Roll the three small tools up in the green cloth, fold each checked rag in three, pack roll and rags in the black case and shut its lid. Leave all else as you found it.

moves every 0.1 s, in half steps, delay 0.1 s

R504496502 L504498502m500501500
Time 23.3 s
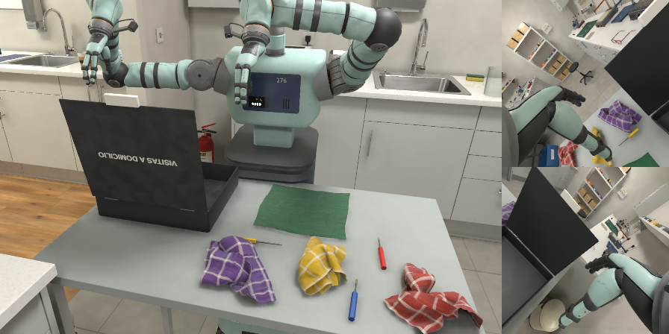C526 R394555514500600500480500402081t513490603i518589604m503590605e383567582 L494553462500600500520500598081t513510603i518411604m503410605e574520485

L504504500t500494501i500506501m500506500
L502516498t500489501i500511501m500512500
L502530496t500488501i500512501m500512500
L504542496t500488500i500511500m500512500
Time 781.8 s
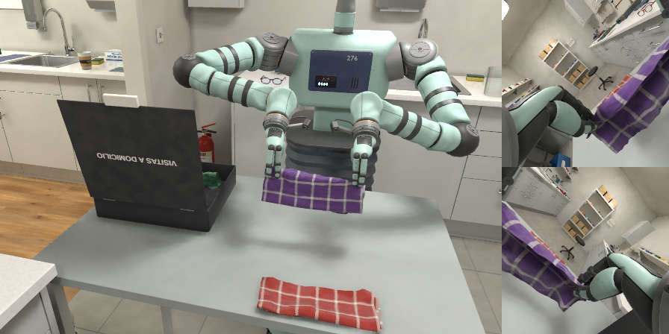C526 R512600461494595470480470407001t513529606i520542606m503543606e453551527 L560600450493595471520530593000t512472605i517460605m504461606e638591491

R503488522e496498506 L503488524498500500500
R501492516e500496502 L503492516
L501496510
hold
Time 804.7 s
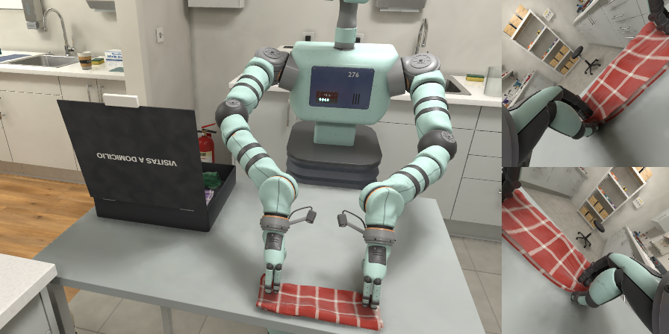C526 R511643408499600493479493402017t513523605i518551605m504553605e486577497 L559643398499600493520507598011t513474605i518449605m504450605e617589476

R498502496t500507499i500495500m500495500 L500500496t500494500i500506500m500505500
R498502496t500506500i500494500m499495500 L500500496t500494500i500506500m500505500
R500500498t500505500i500494500 Lt500493499i500506499m500505500
R500500500t500506500i500494499m500496501 L500502500t500497499i500507498m500505500
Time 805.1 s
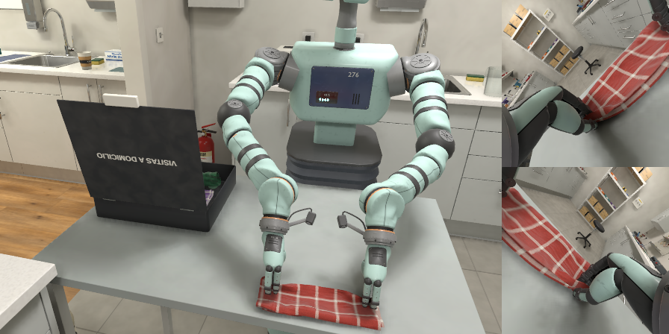C526 R511643406498600493479493402006t513528605i518545606m503547605e487577497 L559643397499600493520507598003t513471606i518455606m504455606e615588475

Rt500508499i500494498m500495500 Lt500494498i500503499m500501499
Rt500504499i500496499m500494500 Lt501488496i499506498m500502498
Ri500497499m500494499 L502502502t501482495i499509497m500503498
Rt500506498m500497499 Lt501480493i499511496m500505498
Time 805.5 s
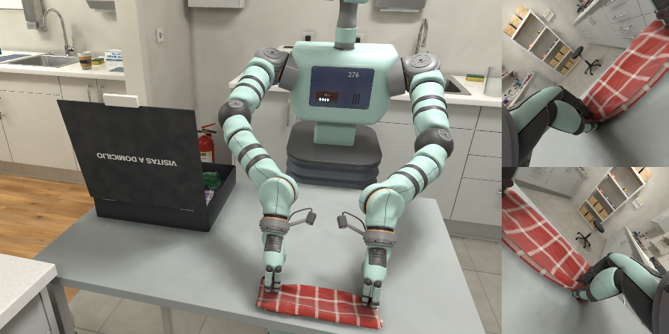C526 R511643406498600493479493402003t513528606i518543606m503544606e487577497 L558643397499600493520507598002t513471606i518457606m503456605e615588475

Rt501513497i499495498
Rt501518495i498492497m501497498 Lt501480493m501506498
Rt502521493i498490496m501495497 Lt501479493i497510496
R500500502t502521493 L502500502
R500498502 L502496502
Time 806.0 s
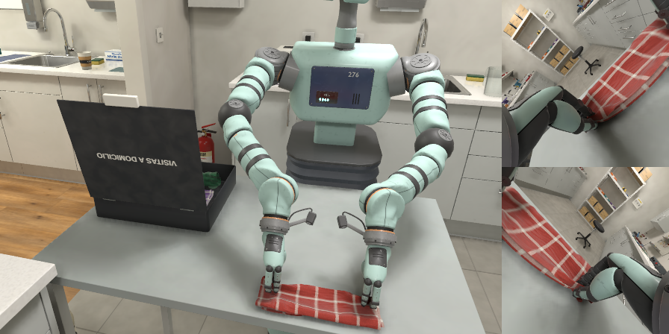C526 R511643406498600493479493402001t512528606i517542605m504542605e487577497 L558643397499600493520507598001t513470606i519457606m504457605e615588475

R498492502 L502492500i498511495
R498488502498500500500 L502488500498500500500
R500482502496500500500 L500482502496500502500
R502478502496500502500 L500478504496500502500
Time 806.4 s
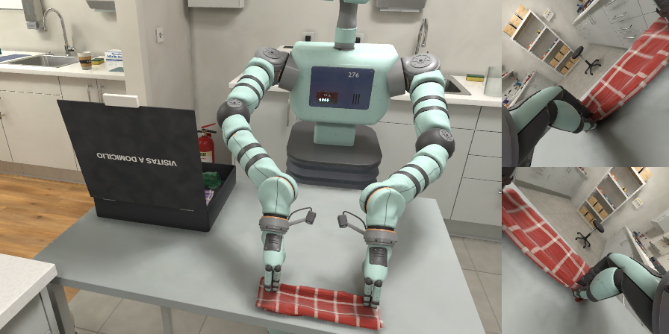C526 R511642406498600492479492402001t512529606i516542605m504542605e485576497 L558642396499600492520508598000t512469606i515456606m504457606e616588475

R502478502496500502500 L502478504
R500478502 L502480502496500500500
R500482502498500500500 L502480502
R500486502498500500500 L502484502498500502500
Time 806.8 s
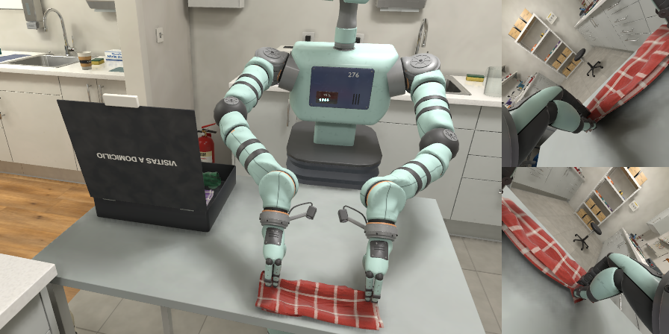C526 R511637405498599490479490403000t512529606i516542605m504542605e484574497 L558637396499599489520511597000t511469606i515456606m504457606e618588475

R502488502498500500500 L500488502
R502490504 L502490502498500500500
hold
hold
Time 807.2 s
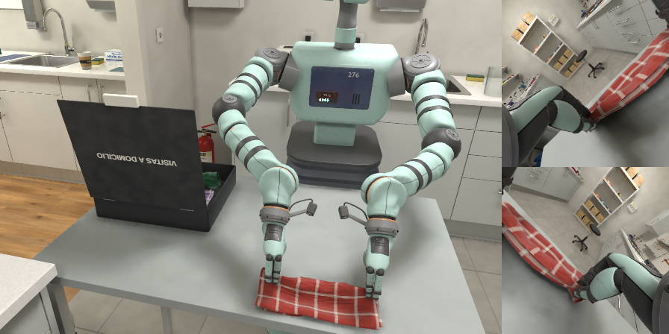C526 R511636405498599489479489403000t512529606i516542605m504542605e483574497 L558636396498599488520512597000t511469606i515456606m504456606e619587474

R500496502
hold
hold
R502490504498500502500 L500490504
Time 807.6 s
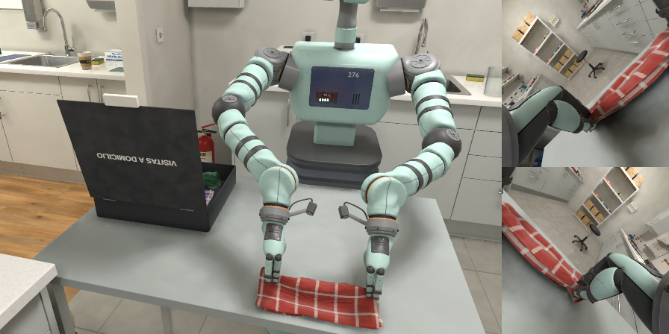C526 R511636405498599489479489403000t512529606i516542605m504542605e483574497 L558636396498599488520512597000t511469606i515456606m504456606e619587474

R500480504496500502500 L500480502498500502500
R500472502494500502500 L502470502494500502500
R502464502494500502500 L502464502494500502500
R500456506494500502500 L500458504492500502500
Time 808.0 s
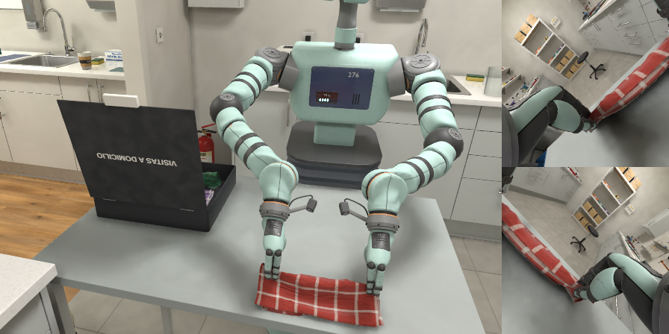C526 R510631405497599485479485403000t512529606i516542605m504542605e481571498 L558631395497599486520515597000t511469606i515456606m504456606e621587474

R497452510492500502500e480476505 L501452510492500502500
R499454520492500502500e476474507 L501454520494500502500
R500456530 L500456530494500502500e522494497
R500458536496500500500 L498458534
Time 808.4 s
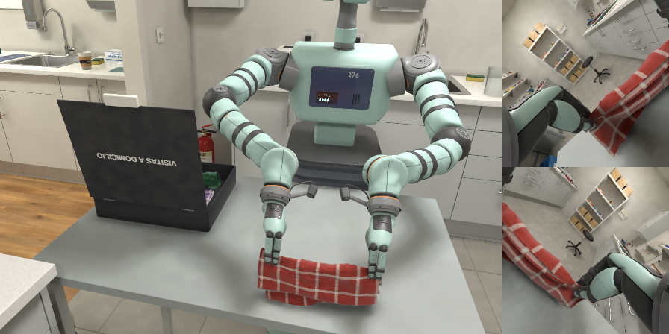C526 R510622408495598480479480404000t512529606i516542605m504542605e474566500 L558622398496598480520520596000t511469606i515456606m504456606e626586473

R500460538496500500500 L500460536496500500500
R500460536496500502500 L500460538496500500500
R500460536 L500460536496500502500
R502462538498500500500 L500462536
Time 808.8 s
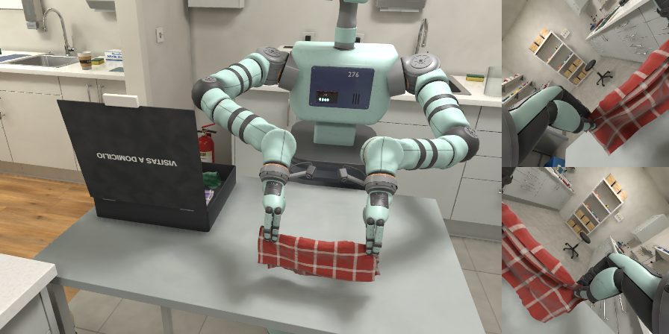C526 R510613415495597477480476405000t512529606i516542605m504542605e467561504 L558613405496597477520524595000t511469606i515456606m504456606e630586474

R502464540496500500500 L500466538498500500500
R501472544 L501472544496500500500
R503478548498500502500 L503478548
R505482550 L505482548e514506503
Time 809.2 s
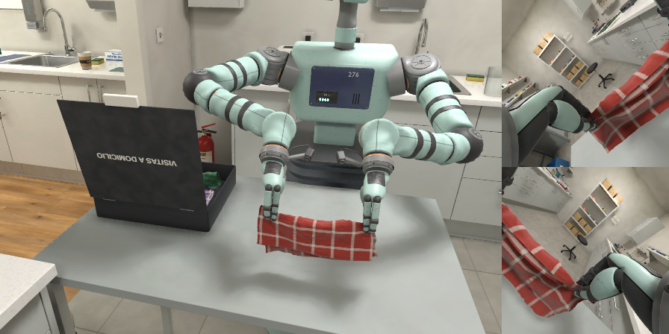C526 R510607424495596474480474406000t512529606i516542605m504542605e461558509 L558607414495596474520526594000t511469606i515456606m504456606e633588475

R505484550 L505484550498500500500
R505486550500500500500e485486515 L505484550
R505486550498500500500 L505484550
R505484550 L505486550498500500500
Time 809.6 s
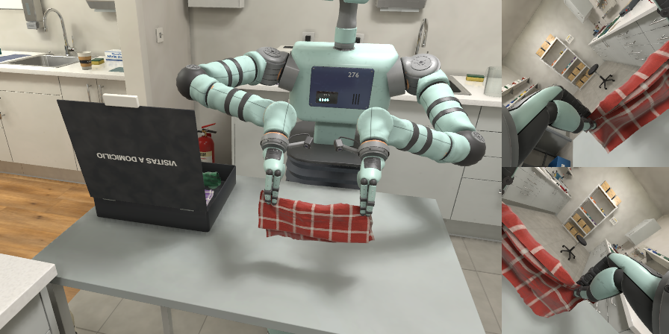C526 R510603435494596473480472406000t512529606i516542605m504542605e457556513 L558603425495596473520528594000t511469606i515456606m504456606e635590476

R507484551 L505486550
R507484551500500502500 L505484552
R505486550498500502500 L505486550500500500500
R505486552 L505484550498500500500e498512504
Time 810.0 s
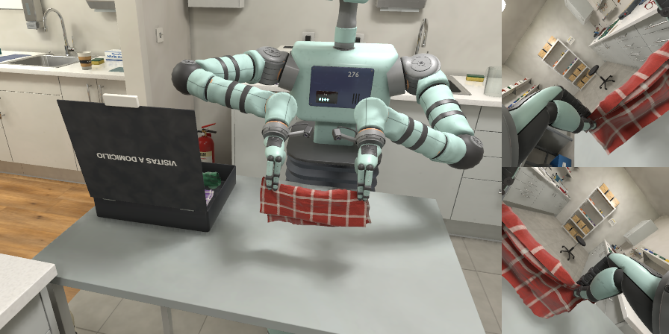C526 R512601446494596471480471406000t512529606i516542605m504542605e453554517 L559601436494596472520529594000t511469606i515456606m504456606e635594478

R505484550 L505484550498500500500
R505486542498500500500 L503486544
R504488536 L504488536
R504492528 L504492526500500500500
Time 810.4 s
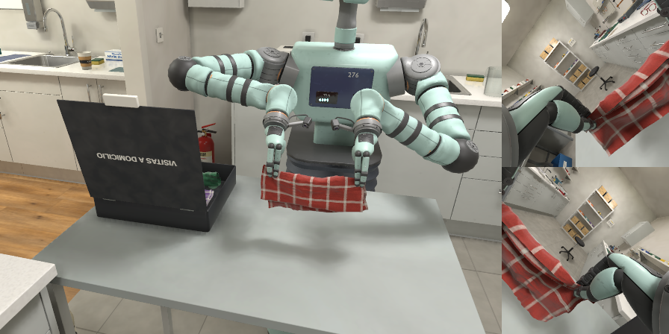C526 R512598456494595470480469407000t512529606i516542605m504542605e451553521 L560598446494595471520530593000t511469606i515456606m504456606e633598480

R505494518e502490500 L503494518
R503494510 L501496510
L502496504
hold
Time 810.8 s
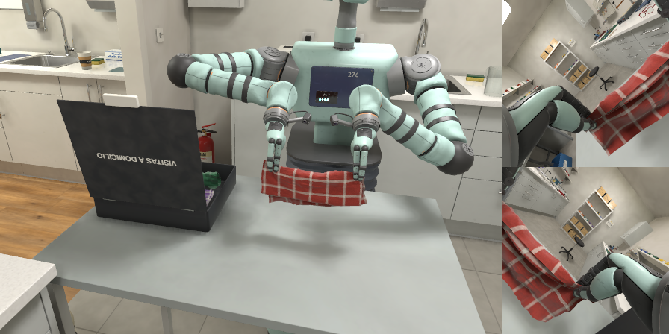C526 R512597460494595470480469407000t512529606i516542605m504542605e450551521 L560597449494595470520530593000t511469606i515456606m504456606e633599480

hold
hold
hold
hold
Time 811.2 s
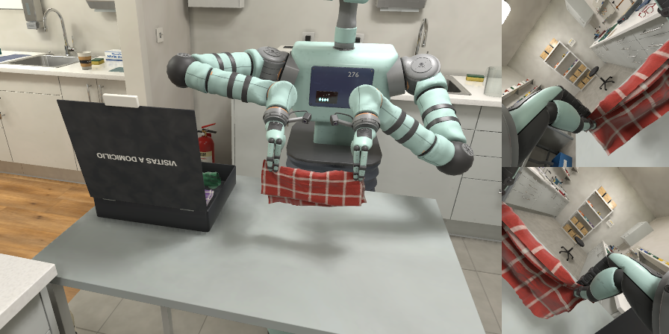C526 R512597460494595470480470407000t512529606i516542605m504542605e450551521 L560597449494595471520530593000t511469606i515456606m504456606e633599480

hold
R502498502
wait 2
B500499500
B499495500
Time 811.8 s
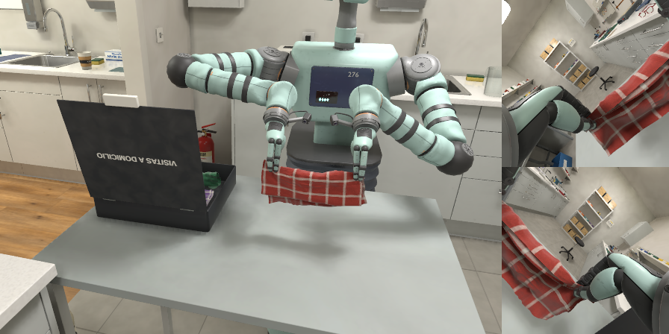C526 R512597460494595470480470407000t512529606i516542605m504542605e450551521 L560597449494595471520530593000t511469606i515456606m504456606e632599480

L500498502498500500500 B498486500
B496477500
B494468500
L490494507 B493460500
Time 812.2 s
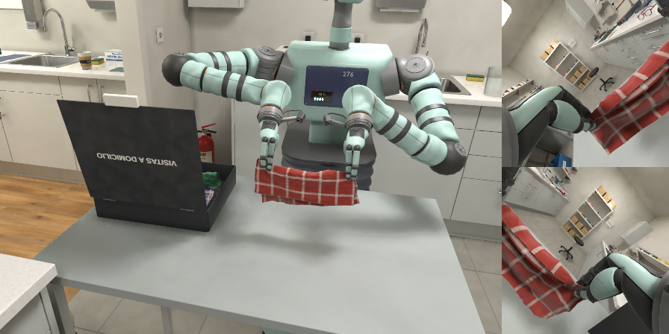C526 R504597463493595470480470407000t512529606i516542605m504542605e441551525 L552598452494595470520531593000t511469606i515456606m504456606e623599484

B492454500
B490448500
L502498502 B489442499
B489438499
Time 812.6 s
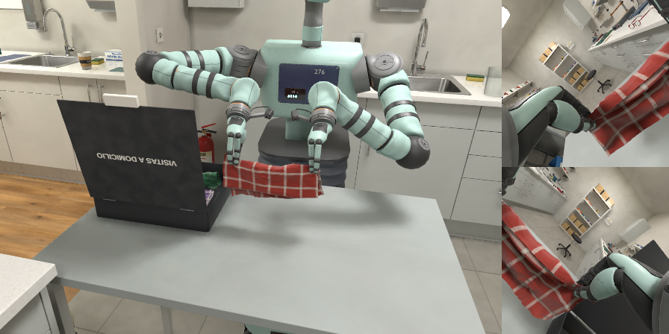C526 R482597471494595470480470407000t512529606i516542605m504542605e419551533 L530597461494595470520531593000t511469606i515456606m504456606e602599492

B488436500
B488434500
B488433500
B489435500
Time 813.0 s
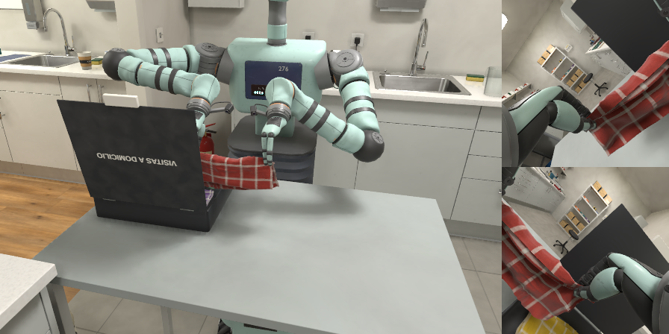C526 R453597483494595470480470407000t512529606i516542605m504542605e391551544 L501597472494595470520531593000t511469606i515456606m504456606e574599503

B489438499
B489442499
B490447500
B492453500
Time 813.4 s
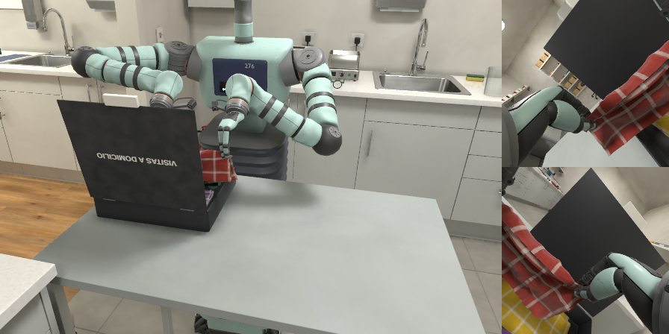C526 R428597492494595470480470407000t512529606i516542605m504542605e367551554 L476597482494595470520531593000t511469606i515456606m504456606e549599513

B493460500
B494468500
B495476500
B497484500
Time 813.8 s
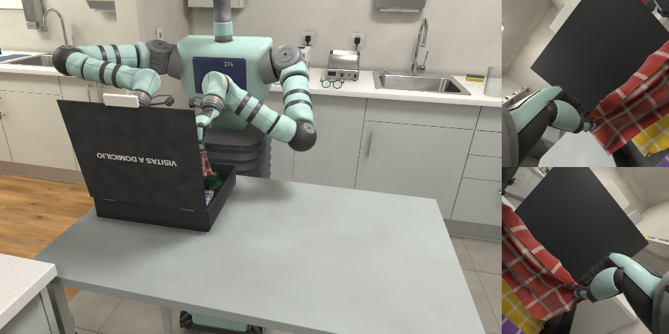C526 R414598498494595470480470407000t512529606i516542605m504542605e353551559 L461597488494595470520531593000t511469606i515456606m504456606e535599518

hold
hold
hold
hold
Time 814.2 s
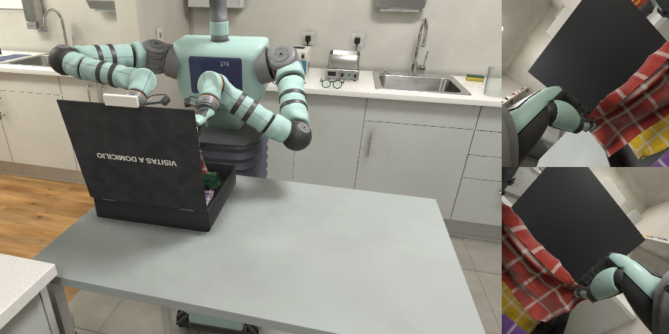C526 R413597498494595470480470407000t512529606i516542605m504542605e351551560 L461597488494595470520531593000t511469606i515456606m504456606e533599519

hold
L496496506500500500500
hold
hold
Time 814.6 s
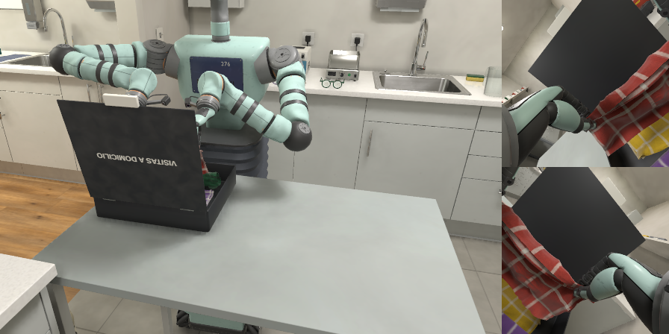C526 R412597499494595470480470407000t512529606i516542605m504542605e351551560 L460597488494595470520531593000t511469606i515456606m504456606e533599519

hold
hold
hold
hold
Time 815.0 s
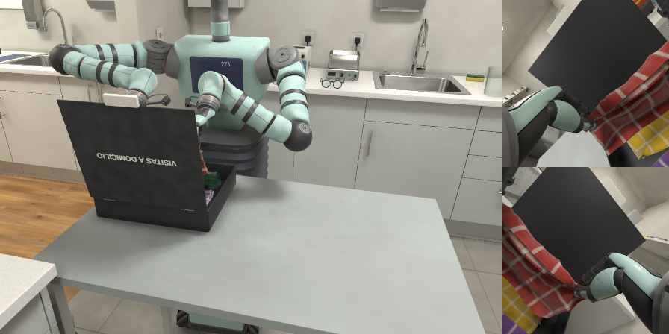C526 R413597498494595470480470407000t512529606i516542605m504542605e351551560 L460597488494595470520531593000t511469606i515456606m504456606e533599519

hold
hold
R500500498 L500500498
R500504492498500500500 L500504494498500500500
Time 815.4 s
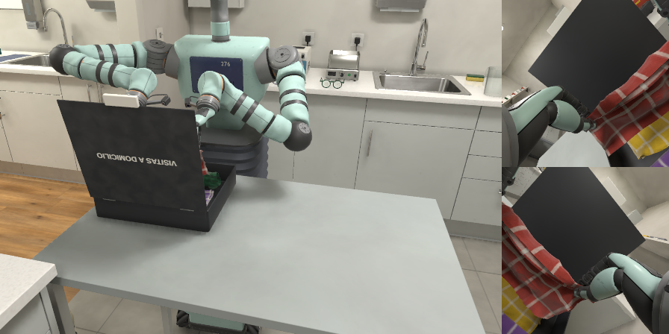C526 R412598498494595470480470407000t512529606i516542605m504542605e351551560 L460598488494595470520531593000t511469606i515456606m504456606e533599519

R499506488496500502500 L499508488496500502500
R497510486496500502500 L497512484494500502500
R495514480494500502500 L495516480494500502500
R494516474492500502500 L493518476494500502500
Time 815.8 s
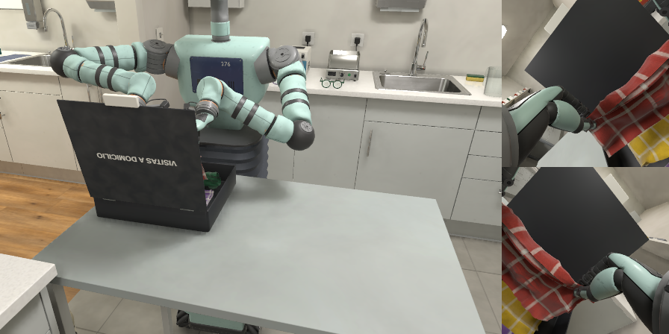C526 R412600494493594467480466408000t512529606i516542605m504542605e351554559 L459601484493594466520534592000t511469606i515456606m504456606e535598518

R494518474492500502500 L494520474494500502500
R494518474494500502500 L496520474494500504500
R494518474494500502500 L496520474494500504500
R495518476492500502500 L495522476494500502500
